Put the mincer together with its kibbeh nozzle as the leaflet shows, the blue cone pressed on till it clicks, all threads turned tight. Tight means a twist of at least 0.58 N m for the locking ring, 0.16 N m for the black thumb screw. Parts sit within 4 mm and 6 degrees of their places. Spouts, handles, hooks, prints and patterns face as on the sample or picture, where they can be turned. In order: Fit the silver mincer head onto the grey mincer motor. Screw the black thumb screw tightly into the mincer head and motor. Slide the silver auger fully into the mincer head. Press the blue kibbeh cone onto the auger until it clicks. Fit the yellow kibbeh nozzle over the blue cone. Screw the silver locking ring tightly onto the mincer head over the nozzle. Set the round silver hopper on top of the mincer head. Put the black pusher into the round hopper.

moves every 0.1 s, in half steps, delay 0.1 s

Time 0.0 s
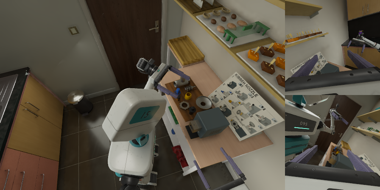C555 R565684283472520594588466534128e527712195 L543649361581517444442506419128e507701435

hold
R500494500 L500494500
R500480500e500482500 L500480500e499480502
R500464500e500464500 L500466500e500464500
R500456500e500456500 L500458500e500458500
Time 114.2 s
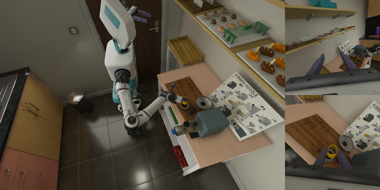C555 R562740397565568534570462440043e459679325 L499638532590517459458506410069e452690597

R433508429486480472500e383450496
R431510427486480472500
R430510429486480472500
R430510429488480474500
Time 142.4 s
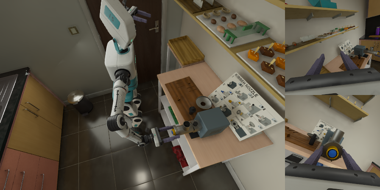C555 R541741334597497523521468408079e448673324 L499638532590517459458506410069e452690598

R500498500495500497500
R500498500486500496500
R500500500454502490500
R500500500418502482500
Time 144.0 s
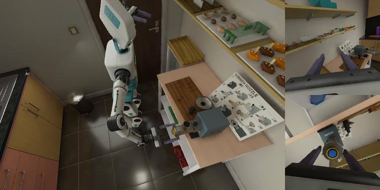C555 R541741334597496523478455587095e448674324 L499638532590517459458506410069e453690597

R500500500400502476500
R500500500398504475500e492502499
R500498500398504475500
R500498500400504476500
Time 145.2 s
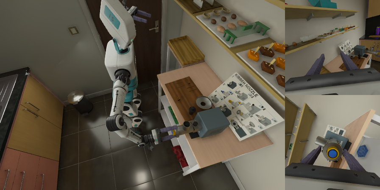C555 R541741334597497523511594468095e447674324 L499638532590517459458506410069e452690598

R500500500439502485460
R500500500475500495460
R500500500492500499500
R500500500503500500460
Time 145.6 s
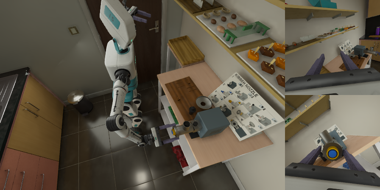C555 R541741334597497523519568429091e447674324 L499638532590517459458506410069e452690598

R500500500540498510490e496506498
R500500500581496520490
R500500500600496524490
R501500502603496524500
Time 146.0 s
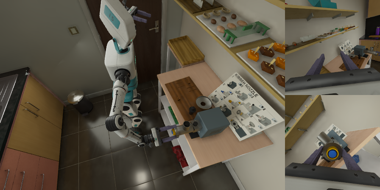C555 R541741334597497524514587452079e446674324 L499638532590517459458506410069e453690597

R501500502603496524500
R501498502603496524500
R501498502603496524500
R501498502603496524500
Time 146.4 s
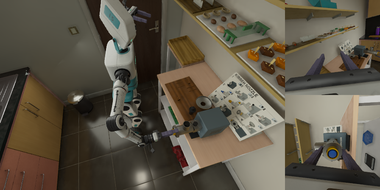C555 R541741334597496524494593537079e447674324 L499638532590517459458506410069e453690597

R500498500603496524500
R500498500603496524500
R500498500603496524500
R500498500605496525500e494500500
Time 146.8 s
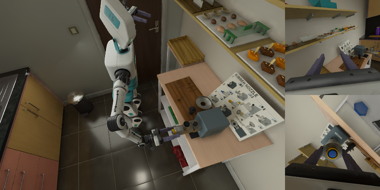C555 R542741334597496523481547586079e448674324 L499638532590517459458506410069e453690597

R500498500605496525500
R500498500603496524500
R500498500603496524500
R500498500603496524500
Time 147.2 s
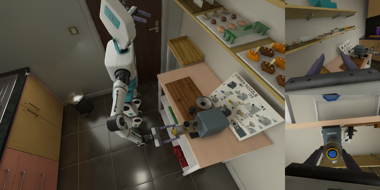C555 R542741334597496523477459588079e448674324 L499638532590517459458506410069e452690598

R500498500603496524500
R500498500603496524500
R500498500603498524500
R500498500603498524500
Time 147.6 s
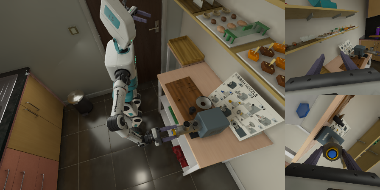C555 R542741334597496523489406532079e448674324 L499638532590517459458506410069e452690598

R500498500603496524500
R502498499603496524500
R500498500603496524500e494500500
R500500500603496524500
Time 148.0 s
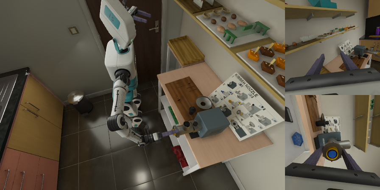C555 R542741334597497523505407465079e448673324 L499638532590517459458506410069e452690598

R500500500603498524500
R500500500596498522500
R500500500560498514500
R500500500522500504500
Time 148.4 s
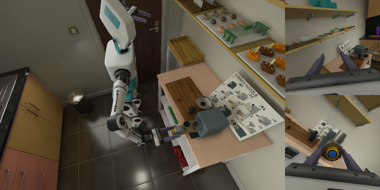C555 R542741334597497523520459411079e448673324 L499638532590517459458506410069e452690598

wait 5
R500502500
hold
hold
R500502500499500498515
R500502500496500498500
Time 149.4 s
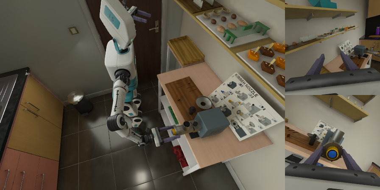C555 R542741334597497523521468408079e448673324 L499638532590517459458506410069e452690598

R500502500493502498500
R500502500486502496500
R500502500453502488500
R500498500416504480500
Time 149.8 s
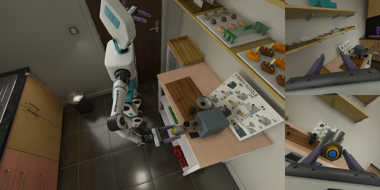C555 R542741334597497523520458412094e448674324 L499638532590517459458506410069e452690598

R500498500401504475500
R500500500398504475500
R500502500397504476500
R500500500397504476500
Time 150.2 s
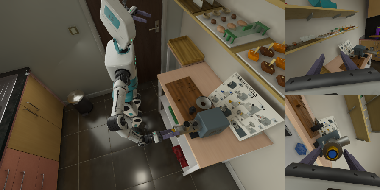C555 R542741334597496523507411455094e449674324 L499638532590517459458506410069e452690598

R500498500397504476500e490504498
R500500500397504476500
R500500500397504476500
R500502500405502479460
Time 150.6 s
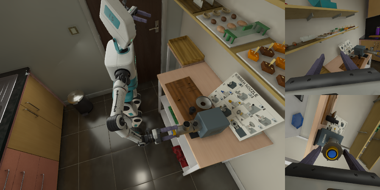C555 R542741334597496523489406532094e447674324 L499638532590517459458506410069e453690597

R500500500440502486460
R500500500476502494460
R500500500493500498500
R500498500500500500500
